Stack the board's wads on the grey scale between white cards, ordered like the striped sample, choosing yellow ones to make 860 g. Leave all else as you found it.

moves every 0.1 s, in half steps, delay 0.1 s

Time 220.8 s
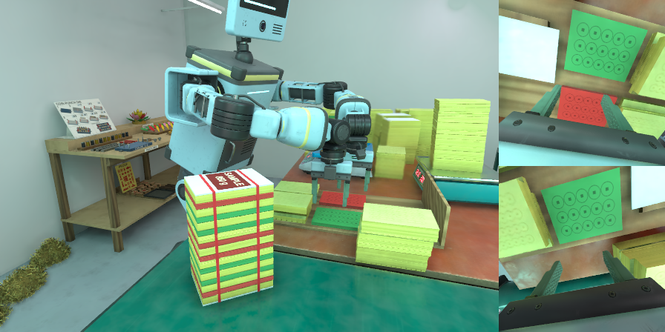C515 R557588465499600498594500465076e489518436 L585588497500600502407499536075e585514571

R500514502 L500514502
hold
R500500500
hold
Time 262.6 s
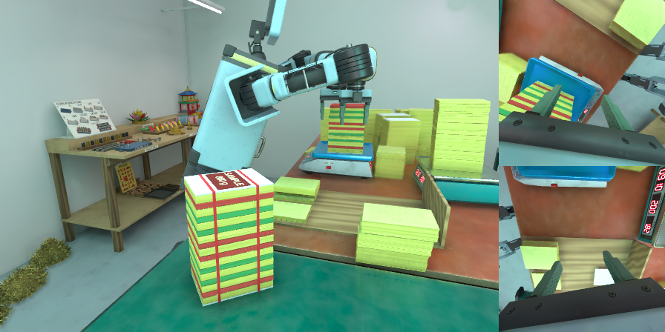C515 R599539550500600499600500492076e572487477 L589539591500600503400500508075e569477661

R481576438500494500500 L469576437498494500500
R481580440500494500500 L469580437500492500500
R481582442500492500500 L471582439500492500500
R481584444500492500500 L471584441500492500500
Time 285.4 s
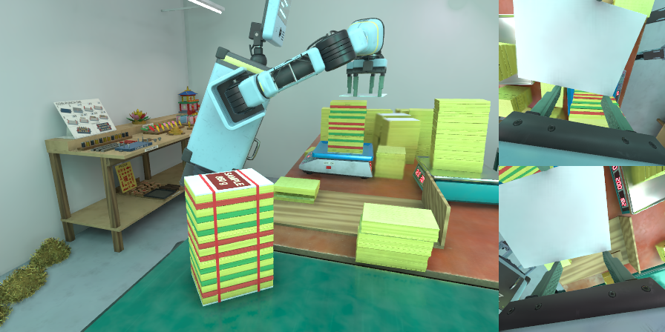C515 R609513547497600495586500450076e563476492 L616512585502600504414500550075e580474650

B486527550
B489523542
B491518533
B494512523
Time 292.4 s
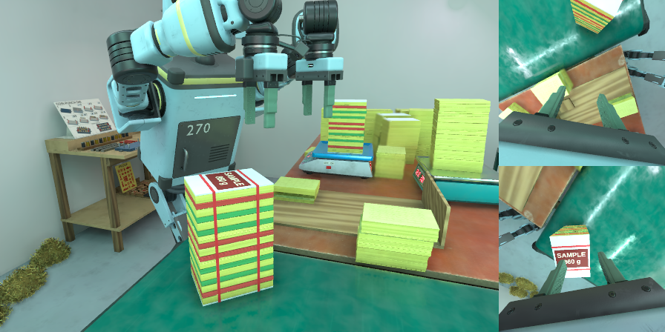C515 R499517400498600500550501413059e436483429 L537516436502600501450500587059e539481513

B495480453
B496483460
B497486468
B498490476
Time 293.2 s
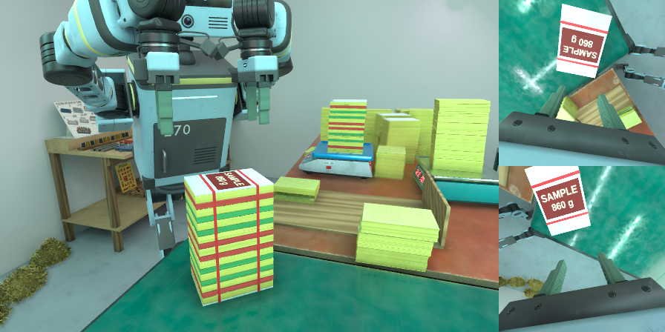C515 R460517389498600500534500406059e399483429 L504516417502600501467500594059e518481490

hold
hold
R506536500 L506536500
R514572500500498500500 L512570498500498500500
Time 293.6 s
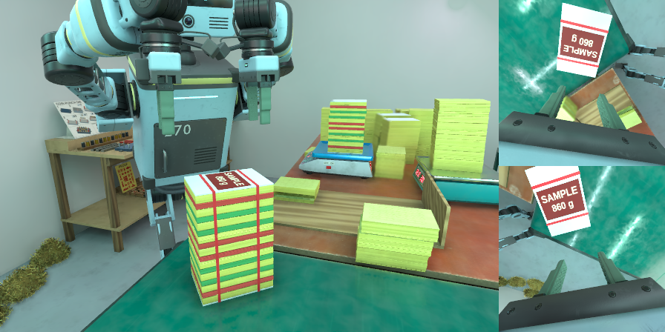C515 R461517389498600500534500406059e400483429 L504517417502600500467501594059e518481490

R518586498500496500500 L516586498500496500500
R516576498 L516576498
R506546500 L510546500500498500500
R500514502 L500514500
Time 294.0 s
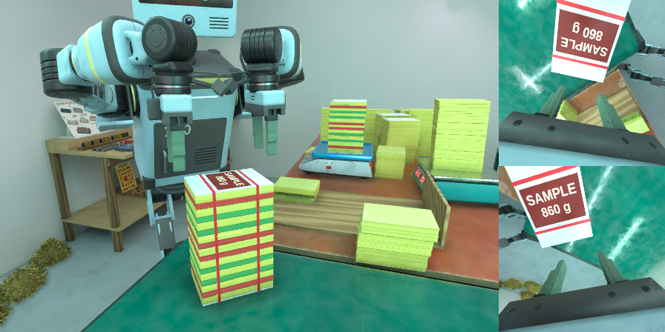C515 R464534388498600500535500407059e399490426 L508534417502600501465500594059e527488490

R500500502
hold
L502502500
hold
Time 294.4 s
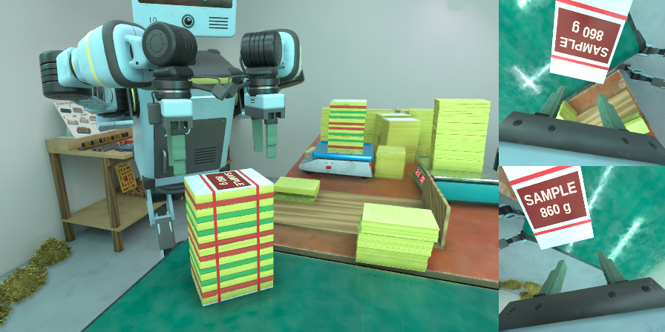C515 R464535389498600499535500406059e399491426 L508534417502600500464500593059e527489490

hold
hold
R500530510 L502522512
R500562518500498500500 L504548520
R500576514 L504564516
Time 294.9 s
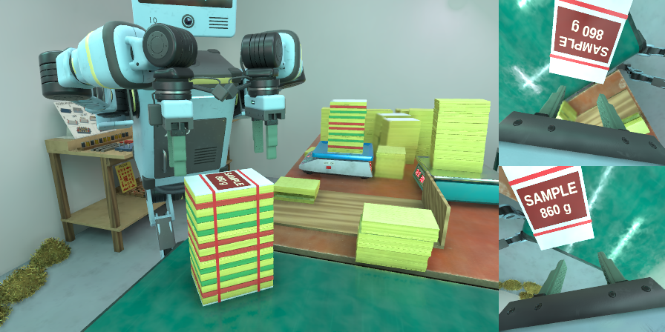C515 R464535389498600499535500406059e398492425 L508535417502600500465501593059e529490491

R498570504 L502566506500498502500
R498558500 L500556502
R502540500 L498540500
R512520504 L490520496
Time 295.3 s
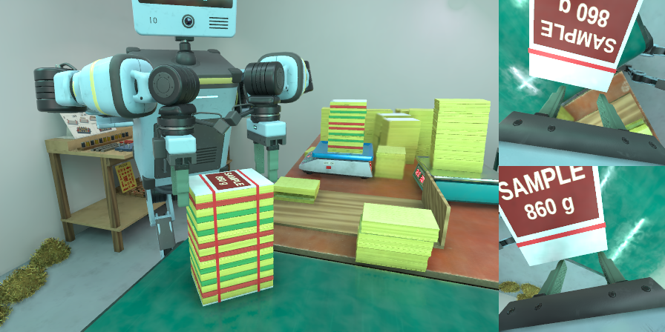C515 R464552391498600499536500407059e396500424 L508550420502600500464500593059e534496492

R518506508 L480506492
R518500508 L480500494
R514500506 L486500496
L486500496
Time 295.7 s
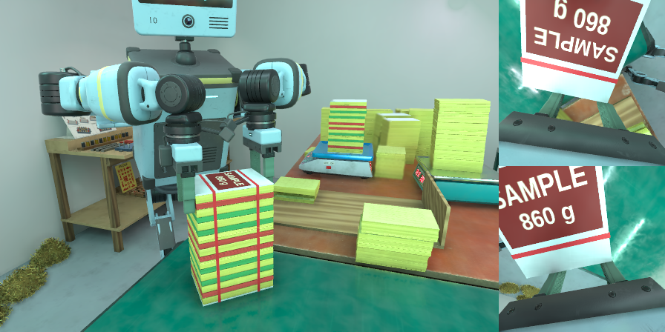C515 R466555392498600499536500407059e398501424 L506553419502600500464500593059e532497490

R512498506 L488498496
R514482506500498498500 L490482498
R520462508 L494462500500500502500
R536436515500496498500 L508436508500496502500
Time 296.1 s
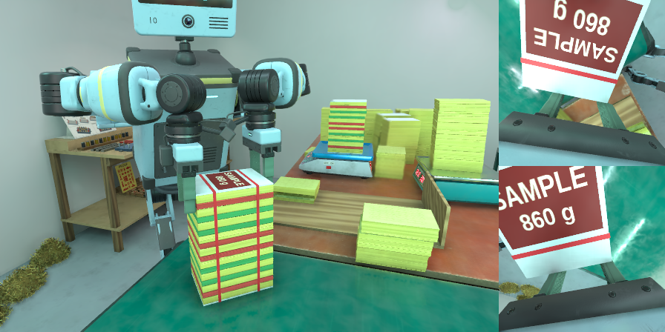C515 R467555392498600499536500407059e398501424 L506552419502600501463500593059e532497490

R552420521500494498500 L522422516498494502500
R563414527500492498500 L534416521498494502500
R569416529500492498500 L540416523498496502500
R571418529 L544418523498496500500
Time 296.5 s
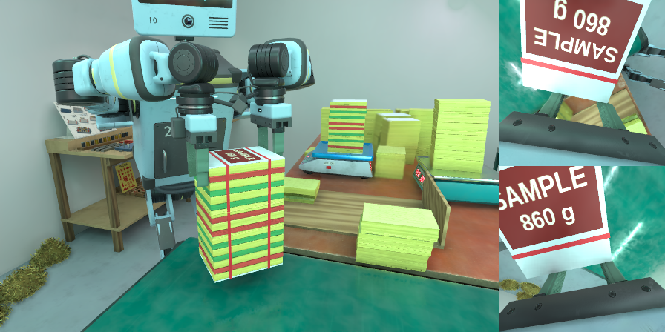C515 R474540394498600500540501408059e407494427 L513538422502600501460500591059e536490494

R571418531498494500500 L545420525498496500500
R569424531498494500500 L544424523498496502500
R565430531 L540430521500496502500
R544456523 L520456510
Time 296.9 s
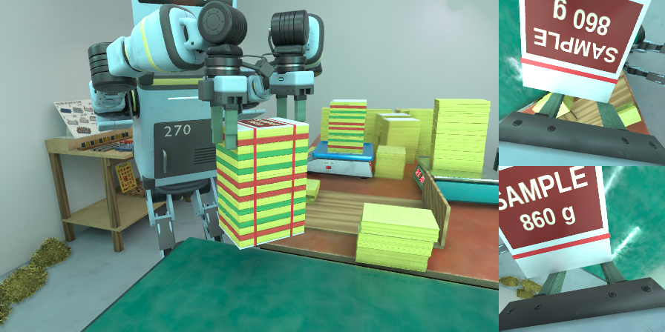C515 R487524398497600499544501410059e424487436 L524522428502600501456500590059e542482500

R522480514500498498500
hold
L486494494
hold
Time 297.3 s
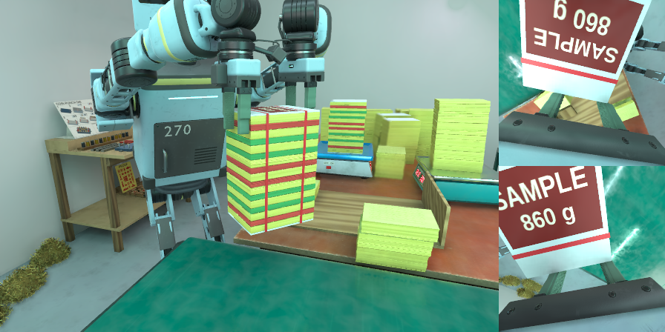C515 R492519400497600500544501410059e432484441 L529517430502600502455499589059e543481502

hold
hold
B501501502
B502502505
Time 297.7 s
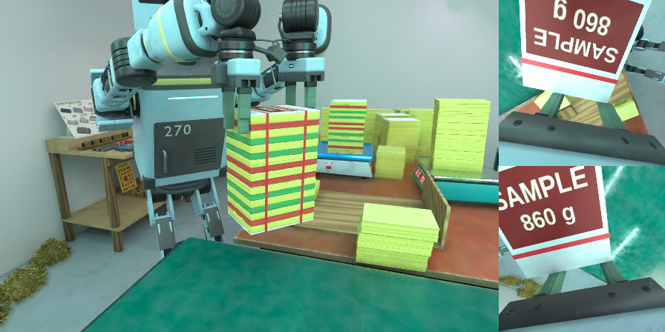C515 R492519400497600500544501410059e432484441 L529517430502600502455499589059e543480502

B503503508
B503504510
B504505512
B505505513
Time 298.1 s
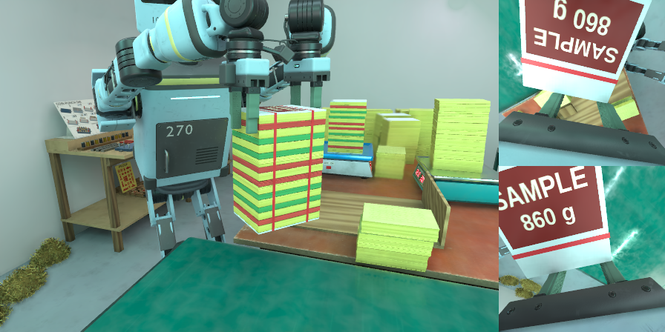C515 R497519401497600500546501411059e435484441 L533517431502600502453499588059e546480504

B505506515
B505506516
B506506516
B506506516
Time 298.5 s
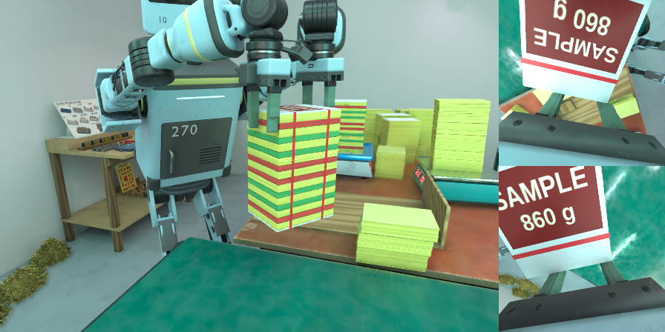C515 R506519403497600499550501414059e444484440 L541517435502600502449499586059e551480508

B505506516
B505506515
B505505513
B504505512
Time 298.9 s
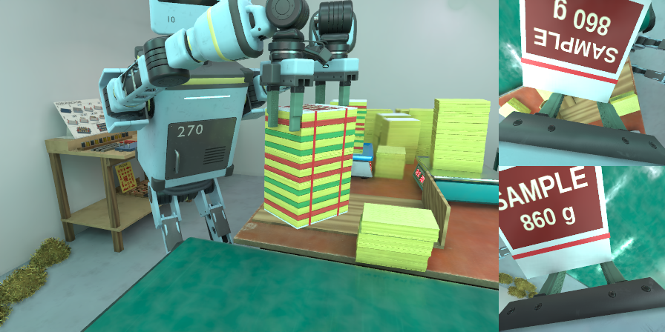C515 R517519405497600499554501416059e452484440 L550517440502600502445499584059e556480513

B503504509
B502503507
B501501504
hold
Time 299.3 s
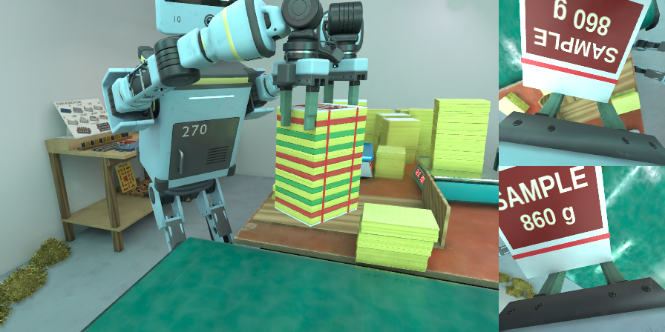C515 R524519408497600499557501418059e458484440 L555517443502600502443499582059e559480516

B501501502
B502502504
R510496514500498498500 B503503507
B503503509
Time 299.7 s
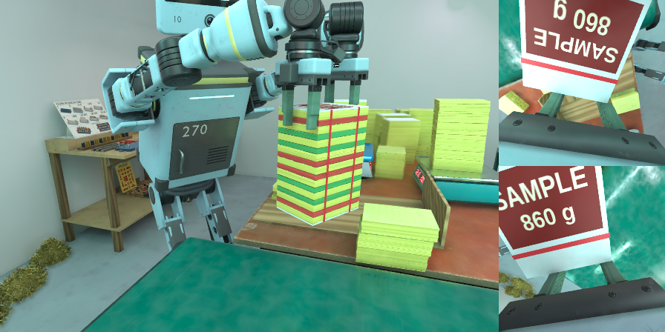C515 R525519408498600499558501418059e459484440 L556517443502600502442499582059e560480517

B504504511
R508494512 B504505513
B505506515
B506506516
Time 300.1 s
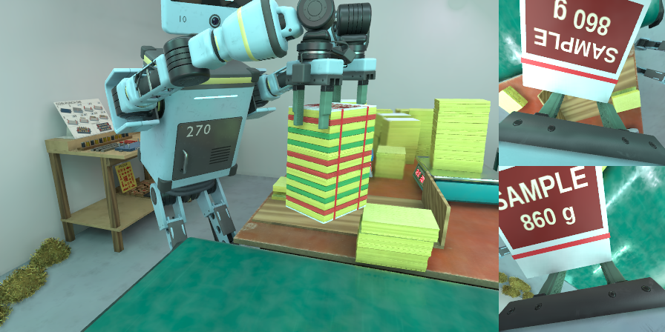C515 R532519410498600499560501420059e464484440 L562517447502600502440499580059e563480521

B506506516
B506507516
L488494494 B505507516
B505506515
